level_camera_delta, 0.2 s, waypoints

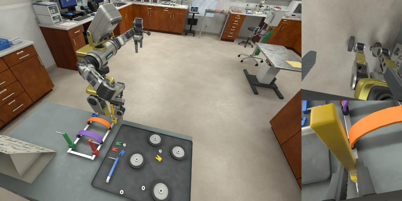R -240 781 700, -19 69 -70, -97 0 26, 15. L -82 495 1218, 0 100 0, -26 0 -97, 110. Base. Camera 883, 3 67 74, 100 -5 0

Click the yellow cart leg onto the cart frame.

R499503501500500500485 L500500500 B500500500
